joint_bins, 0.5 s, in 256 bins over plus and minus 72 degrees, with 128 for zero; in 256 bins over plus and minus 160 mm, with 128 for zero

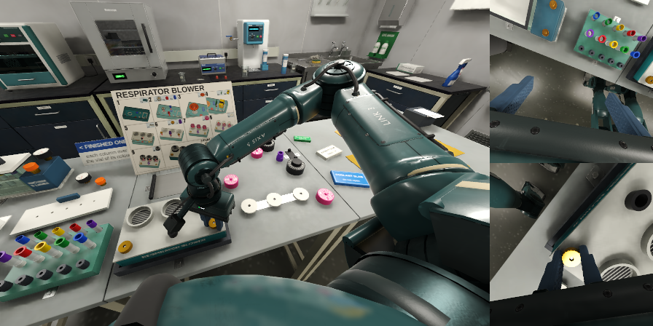R joints 103 25 -110 121 -87 72 137, 338 -57 74, 0 0 -100, 69 72 0, 25. L joints -7 114 18 104 116 -93 20, 373 424 265, 0 0 -100, 0 -100 0, 110. Torso joints 392. Base. Head -26 41. Camera 105 -36 477, 68 -33 -66, -43 -90 0

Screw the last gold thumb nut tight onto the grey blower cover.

128 128 128 128 128 128 139 37 128 128 128 128 128 128 128 255 128 128 128 128 128 128
